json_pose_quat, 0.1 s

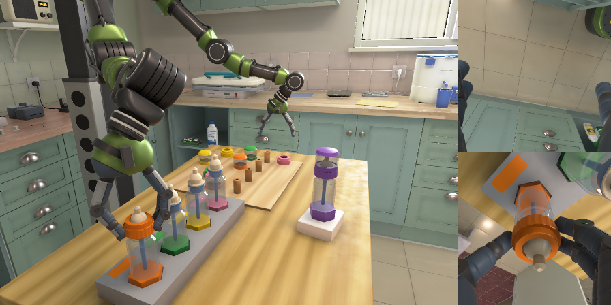R 490 -722 994, 16 -12 -98, 72 69 3, 39, tips 0 -28 145, 12 28 146, -12 28 147. L 601 220 896, 0 0 -100, -100 0 0, 126, tips 0 75 145, 12 -74 147, -12 -74 147. Base. Camera 749 -1087 1262, -26 91 -33, 96 26 -2
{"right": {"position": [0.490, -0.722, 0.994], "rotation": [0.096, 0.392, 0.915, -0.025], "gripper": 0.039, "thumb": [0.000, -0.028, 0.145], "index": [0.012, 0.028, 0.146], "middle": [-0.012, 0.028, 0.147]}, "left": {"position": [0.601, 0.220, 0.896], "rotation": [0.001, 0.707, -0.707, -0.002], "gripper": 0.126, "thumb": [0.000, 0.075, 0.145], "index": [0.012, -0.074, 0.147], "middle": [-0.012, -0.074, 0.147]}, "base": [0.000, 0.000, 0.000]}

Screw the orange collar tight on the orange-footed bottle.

{"right": {"position": [0.490, -0.721, 0.992], "rotation": [0.081, 0.621, 0.778, -0.050], "gripper": 0.024, "thumb": [0.000, -0.017, 0.142], "index": [0.012, 0.019, 0.144], "middle": [-0.012, 0.018, 0.144]}}
